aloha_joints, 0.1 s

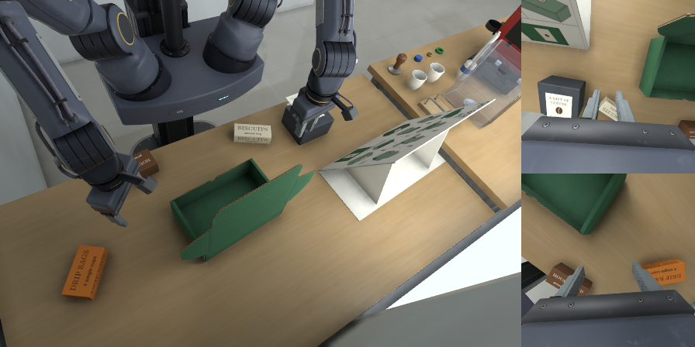R joints 28 23 17 111 -28 46 -40, 413 -294 142, 3 11 -99, 72 -69 -5, 82. L joints -21 27 -12 108 -18 51 28, 428 159 182, 0 0 -100, 10 -99 0, 26. Torso joints 508. Base. Camera 766 -285 817, -37 37 -85, 51 85 15
[-0.369, 0.465, -0.212, 1.881, -0.318, 0.889, 0.491, 0.23, 0.487, 0.395, 0.292, 1.939, -0.483, 0.794, -0.698, 0.75, 0.508, 0.000, 0.000, 0.000]

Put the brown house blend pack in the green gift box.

[-0.370, 0.467, -0.212, 1.881, -0.318, 0.889, 0.493, 0.23, 0.560, 0.337, 0.340, 2.042, -0.457, 0.749, -0.890, 0.75, 0.508, 0.000, 0.000, 0.000]
